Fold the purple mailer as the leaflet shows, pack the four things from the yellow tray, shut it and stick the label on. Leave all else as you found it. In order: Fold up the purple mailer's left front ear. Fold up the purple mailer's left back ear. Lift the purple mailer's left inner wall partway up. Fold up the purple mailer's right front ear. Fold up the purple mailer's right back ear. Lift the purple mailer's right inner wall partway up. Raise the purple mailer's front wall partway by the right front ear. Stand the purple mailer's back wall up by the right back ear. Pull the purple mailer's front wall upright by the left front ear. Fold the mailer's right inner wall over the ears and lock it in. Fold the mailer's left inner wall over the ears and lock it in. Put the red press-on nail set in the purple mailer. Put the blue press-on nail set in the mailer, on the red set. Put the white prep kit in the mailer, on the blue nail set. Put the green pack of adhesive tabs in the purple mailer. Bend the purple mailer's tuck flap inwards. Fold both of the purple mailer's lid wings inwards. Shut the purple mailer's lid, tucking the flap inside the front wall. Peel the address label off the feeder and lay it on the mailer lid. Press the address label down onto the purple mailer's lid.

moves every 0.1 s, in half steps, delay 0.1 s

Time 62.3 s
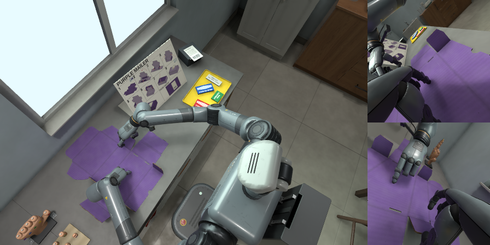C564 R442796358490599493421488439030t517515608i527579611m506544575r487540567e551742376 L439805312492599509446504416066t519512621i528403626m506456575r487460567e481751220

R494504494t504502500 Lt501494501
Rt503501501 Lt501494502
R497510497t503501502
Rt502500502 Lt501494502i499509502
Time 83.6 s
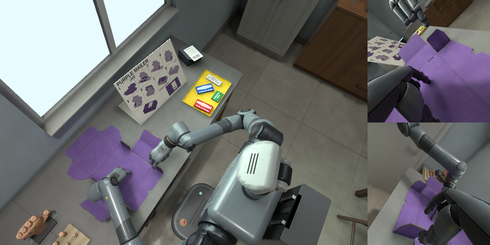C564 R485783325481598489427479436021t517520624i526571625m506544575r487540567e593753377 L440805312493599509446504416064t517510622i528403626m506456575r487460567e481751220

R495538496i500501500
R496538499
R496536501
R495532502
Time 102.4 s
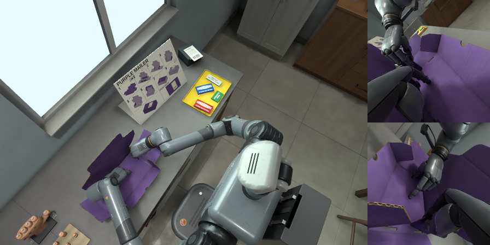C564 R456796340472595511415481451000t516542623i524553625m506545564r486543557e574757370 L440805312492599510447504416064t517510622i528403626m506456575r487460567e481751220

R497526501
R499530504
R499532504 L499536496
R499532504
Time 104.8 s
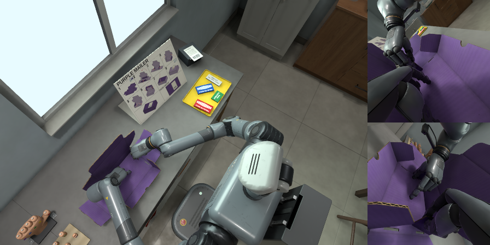C564 R456797339470595511415479451000t514543622i524553625m506545564r486543557e575758370 L440805312492599510447504416064t517511622i528403626m506456575r487460567e481751220

R498536506 L499518496
hold
L497516497
L498508495
L497476497t502498500
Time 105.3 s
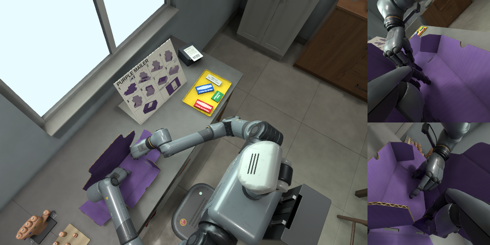C564 R455797339471595511415479451000t514542622i524553625m506545564r486543557e575758370 L440804312493599509446504416062t518509622i528405626m506456575r487460567e481751219

L496440501
L494432504t499503500i501492499
L497452503t497504500i501487498
L496478505i501487498
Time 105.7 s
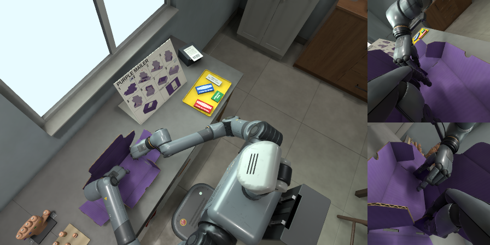C564 R455797339471595511415480451000t514542622i524553625m506545564r486543557e574758370 L440793311492599508446503416061t519509623i528406627m506456575r487460567e479748217

Lt499502500
hold
L496504501
L496500501t500496501i500501500
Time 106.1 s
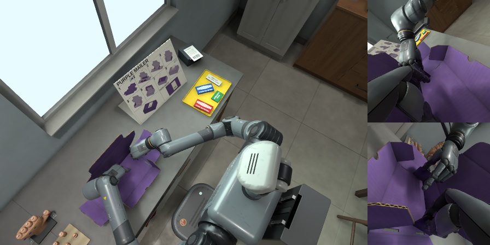C564 R455797339471595511415480451000t514542622i524553625m506545564r486543557e574758370 L440791312492599508446503416068t517512622i529398625m506456575r487460567e478748217

L497488490501502496500t499490501i499507500
L498474480504502495500t500486501i499510500
L498468474504502493500t500489501i499509499
L496466473503502492500i499508499
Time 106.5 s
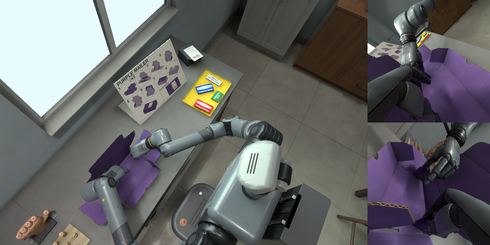C564 R455797339471595511415480451000t514542622i524553625m506545564r486543557e574758370 L441786308494599510445506416054t517502623i528408626m506456575r487460567e479746213

L497470472503500491500i499510500
L500474468505496491500t500498498i499512500
L500482462508492490500t500493499i499512500
L502488458508490488500t500491500i499510500
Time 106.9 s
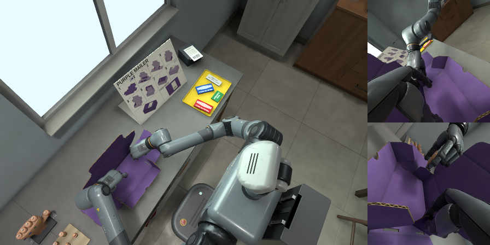C564 R455797339471595511415479451000t514542622i524553625m506545564r486543557e574758370 L441780302499599513447511416043t517497624i527418625m506456575r487460567e480745209

L502494456508488488500t500490500i500505500
L502500456510484489500t500491500i500503500
L502506456510484491500t500492500
L502514458508484490500t500500499i500505499
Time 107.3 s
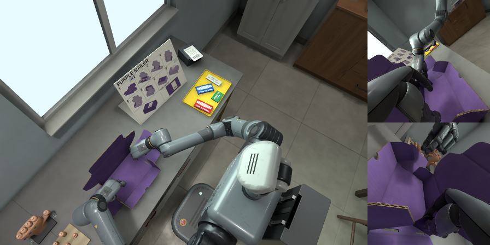C564 R455797339471595511415480451000t514542622i524553625m506545564r486543557e574758370 L443777292506597522458522412027t517485624i526427625m506456575r487460567e489746198

L500528468507488492500t500490498i499515496m500500498r500500498
L499540478504492493500t499497500i500499500m500500499r500501500
L497548490t500491499i500504499r500500499
L496548499t500501501i501492502m500500501r500500501
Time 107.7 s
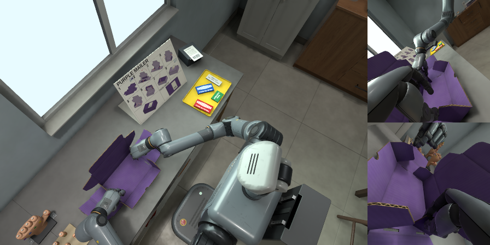C564 R455797339471595511415480451000t514542622i524553625m506545564r486543557e574758370 L444783285509596527466528410017t517478623i525434624m506456574r487460566e495748195

L495540502500500500500
L495530502
L495518502
L497508503
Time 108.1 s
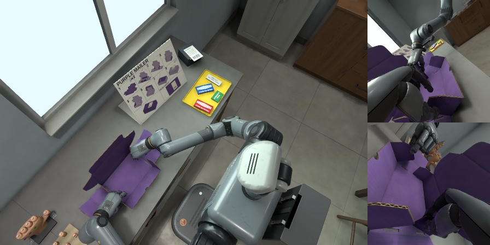C564 R455797339471595511415480451000t514542622i524553625m506545564r486543557e575758370 L444790285509596527466529410020t517479624i526429625m506456575r487460567e496749196

hold
hold
hold
hold
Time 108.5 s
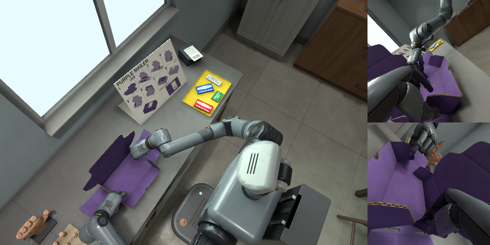C564 R455797339471595511415480451000t514542622i524553625m506545564r486543557e574758370 L444791285509596527466528410020t517479624i526429625m506456575r487460567e496749196

L495504502
L490504503
hold
hold
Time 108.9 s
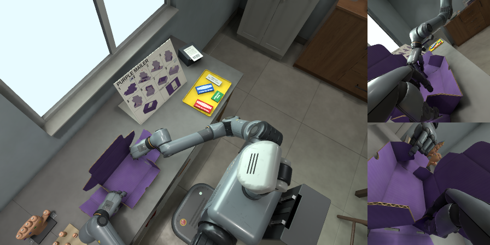C564 R455797339471595511415480451000t514542622i524553625m506545564r486543557e574758370 L443791285509596527466528410020t517479624i526429625m506456575r487460567e496749196

hold
L494502498t500493500i500505500
L492502493
L492502493499498497500i500505500
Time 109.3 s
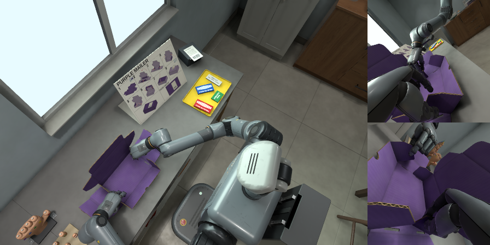C564 R455797339471595511415480451000t514542622i524553625m506545564r486543557e574758370 L443791284509596527466528410014t517475624i525432625m506456575r487460567e496749196

Lt500495500i500505500
R502534507 L495502502500500500500t500496500i500505500
L497502503t500496500i500505500
Lt500495500i500505500
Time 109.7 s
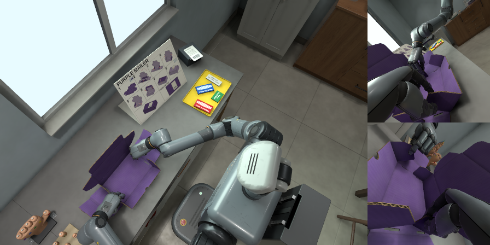C564 R455797339471595511415480451000t514543622i524553625m506545564r486543557e575758370 L443790284509596527467528410006t517469624i525438625m506456575r487460567e496749196

Lt500495500i500505500
Lt500495500i500505500
Lt500495500i500506500
Lt500495500i500506500
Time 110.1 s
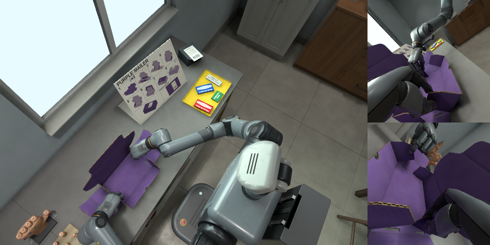C564 R455797339471595511415480451000t514543622i524553625m506545564r486543557e575758370 L443790284509596527467528410000t517464624i524443625m506456575r487460567e496749196

Lt500495500i500506500
Lt500498499i500503499
Lt500493497i499508496m500500499r500500499
Lt501487495i499514493m500500497r500500497
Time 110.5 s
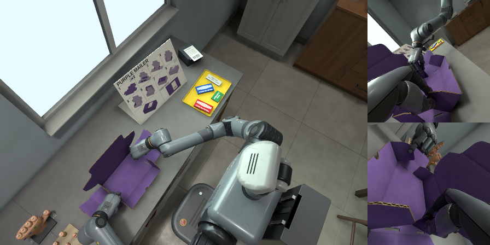C564 R455797339471595511415480451000t514543622i524553625m506545564r486543557e575758370 L443790284509596527467528410000t517463624i524448626m506456575r487460566e496749196

Lt502482493i499514492
Li499513493m500500497r500500497
L495506502i499514494m500500497r500500497
L496512501t503486495i499515494m500500497r500500497
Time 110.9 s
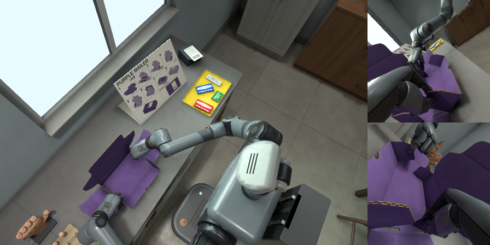C564 R455798339471595511415480451000t513543622i524553625m506545564r486543557e575758370 L443791284509596527467528410000t516460623i524447624m506456571r487460563e496749196

L497516501i499516493m500500497r500500497
L497520501
R501534504 Lm500500497r500499497
hold
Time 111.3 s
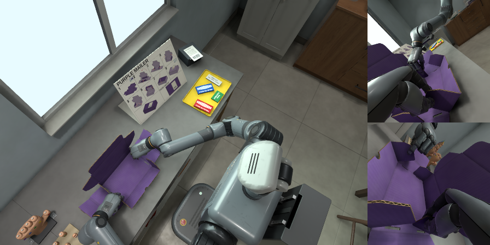C564 R455798339471595511415479451000t513543622i524553625m506545564r486543557e574757370 L443791284508596528467529410000t516458622i524446625m506456567r487459559e496749196

hold
L494516500t503489496m500500497r500499498
L489516502499502496500
L483518507
L477520511501504496500
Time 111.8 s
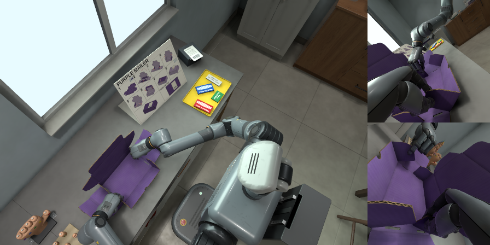C564 R455798339471595511415480451000t513543622i524553625m506545564r486543557e574758369 L442792285510596528467530410000t516458622i524446625m506456564r487458557e494750198

R501534504 L475522512502504494500
L472524514501504492500
L471524516499504489500
L473526516498504487500
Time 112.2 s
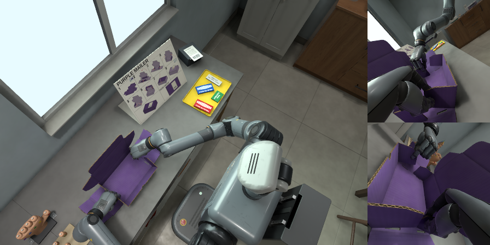C564 R455798339471595511415480451000t513543622i524553625m506545564r486543557e575758369 L437794287515595529466532412000t517459622i524446625m506456564r487458556e489750204

L474524514498502487500
R501534504 L477524511498502489500
L482522511499502491500
L484520509500502494500
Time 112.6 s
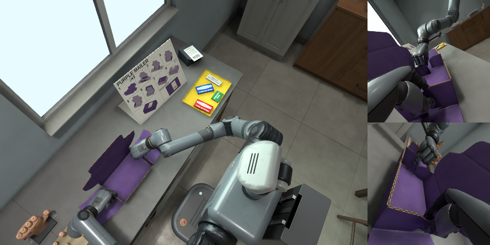C564 R455798339471595511415480451000t513543622i524553625m506545564r486543557e575758369 L433797290524593527467534412000t517460623i524447625m506456564r487458556e483750211

L487518506499502496500
L490514503
L493512502
hold
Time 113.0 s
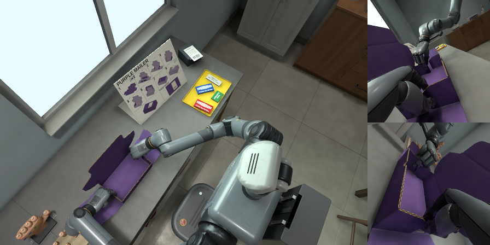C564 R455798339471595511415480451000t513543622i524553625m506545564r486543557e575758369 L432798290526593526467534412000t518460623i524447625m506456564r487458556e482749213

hold
R501536504 L493514502
L493520502502500501500
L492524504503500503500
L492526504503500503500
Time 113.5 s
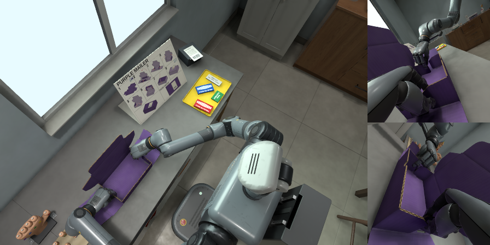C564 R455798339470595511415479451000t513543622i524553625m506545564r486543557e574758369 L432799291525593528467535413000t518460623i524447625m506456564r487458556e482750213

R499536504 L492526504501500503500t501486495m500499500r500499500
L492526504500500500500
L493526502501500498500
R499538504 L493526502
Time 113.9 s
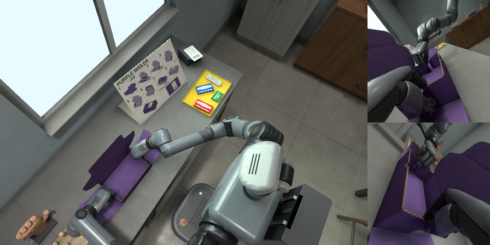C564 R455798339470595511415479451000t513543622i524553625m506545564r486543557e574758369 L432799291521593531465536414000t518460623i524447625m506455563r486457556e484750212

L493526502
hold
L492528504
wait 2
R499530504500500494500t504509497i499488495 L493528502496500494500
R499524504t501502499i500498499
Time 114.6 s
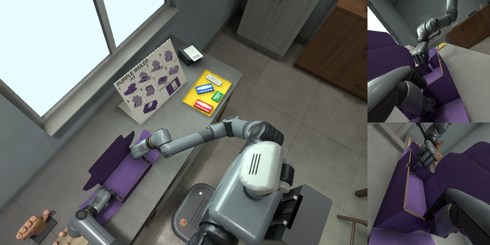C564 R456798339470595511415479451000t512543622i524553625m506545564r486543557e574758369 L432799291520593532465537414000t518460623i524447625m506455564r486457556e484751212

R499522504t500499500i500501500
Rt500498500i500501500
R497514503t500497500i500501499 L493526502
R497504503t501497500i500502499
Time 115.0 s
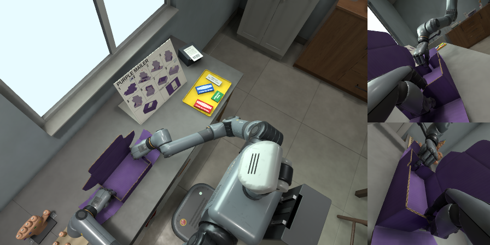C564 R456799339472595511415481451000t512541622i524556626m506545564r486543557e575758369 L432799291519593532465537414000t518460623i524447625m506455564r486457556e484751212

R498464499t502491501i500507500m500499503r500499503
R502422501499496497500t504483501i501513500m500500506r500499505
R514408509492480491500t504480501i502515500m500500506r500499505
R527416520487462483500t503484501i501513500m500500506r500499505
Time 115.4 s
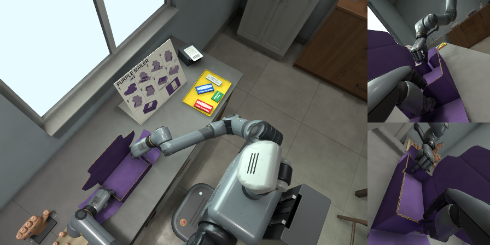C564 R458788339473596510416481448008t514530623i525565625m506545568r487542560e574753376 L431799291520593532465537414000t518460623i524447625m506455564r486457556e484750212

R533434528482450479500m500499505r500499505
R532452530480446478500m500499504r500499504e481432555
R523466525483454482500t500499500m500500503r500499503
R516478516486466485500
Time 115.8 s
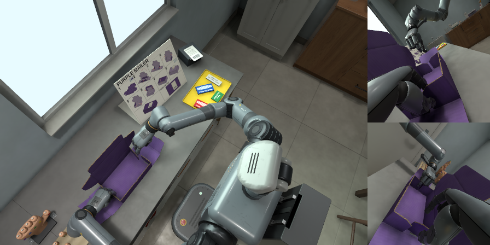C564 R466774344486599491437485424025t517518624i526575625m506544574r487541566e571739389 L431799291520593531465537414000t518460623i524447625m506455564r486457556e484751212

R505490510492482491500m500500501
R498500506
hold
hold
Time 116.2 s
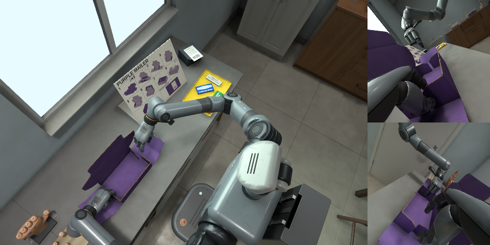C564 R469772345492599486445484418025t517518624i526575625m506544575r487540567e569737389 L431799291520593532465537414000t518460623i524447625m506455564r486457556e484751212

hold
R493504502t500497501i500505501m500500504r500500501
Rt500488501i501515501m500504520r500499513
Rt500477500i502521501m500525542r500511539
Rt501475498i502525498m500549544r497547553
